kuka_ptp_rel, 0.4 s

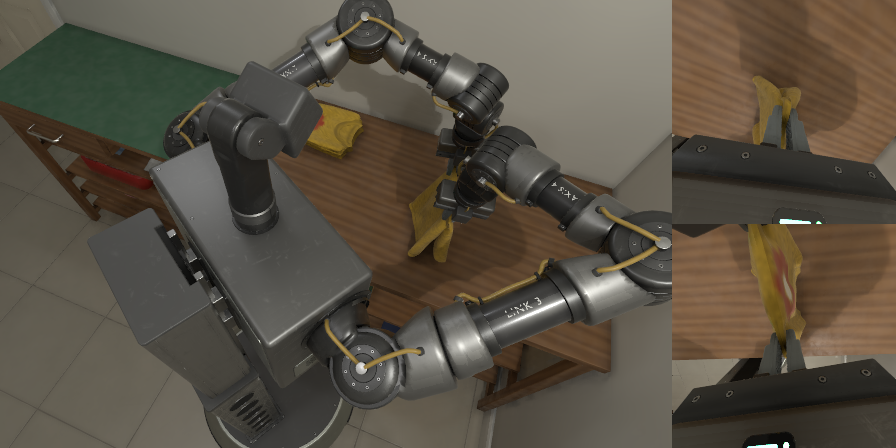R joints 116 24 -100 122 -69 10 -28, 463 -101 207, 15 19 -97, 63 -78 -5, 8. L joints 118 -8 -114 75 -71 26 31, 569 -12 206, 12 3 -99, 63 -78 5, 8. Torso joints 698. Base. Camera -74 -320 942, 36 40 -84, 79 -61 4

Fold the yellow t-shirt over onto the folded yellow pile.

R: PTP_REL {A1 1.97, A2 1.50, A3 1.43, A4 0.21, A5 -0.73, A6 0.85, A7 3.77}
R: GRIP(7.7)
L: PTP_REL {A1 2.75, A2 0.41, A3 -0.22, A4 1.14, A5 2.37, A6 -0.04, A7 -1.78}
L: GRIP(7.6)
